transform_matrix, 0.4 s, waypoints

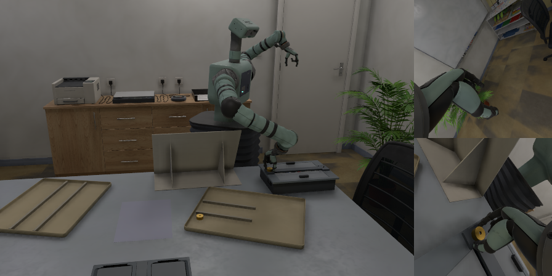R 326 -364 91, 0 0 -100, -79 62 0, 17, tips 8 19 104, 19 59 106, 5 37 59. L 261 462 489, 0 0 -100, -100 0 0, 34, tips 12 -7 105, 12 -72 105, 5 -37 62. Base. Camera 632 -1883 742, -36 88 -31, 92 38 0
right matrix: -0.617 -0.787 -0.001 0.326 -0.787 0.617 0.005 -0.364 -0.003 0.004 -1.000 0.091; gripper: 0.017; thumb: 0.008 0.019 0.104; index: 0.019 0.059 0.106; middle: 0.005 0.037 0.059
left matrix: -0.005 -1.000 -0.002 0.261 -1.000 0.005 -0.003 0.462 0.003 0.002 -1.000 0.489; gripper: 0.034; thumb: 0.012 -0.007 0.105; index: 0.012 -0.072 0.105; middle: 0.005 -0.037 0.062
base: 0.000 0.000 0.000

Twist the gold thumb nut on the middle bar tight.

right matrix: -0.618 -0.786 -0.001 0.326 -0.786 0.618 0.004 -0.363 -0.003 0.003 -1.000 0.091; gripper: 0.000; thumb: 0.007 0.038 0.103; index: 0.021 0.040 0.102
left matrix: -0.005 -1.000 -0.002 0.262 -1.000 0.005 -0.004 0.463 0.004 0.002 -1.000 0.489
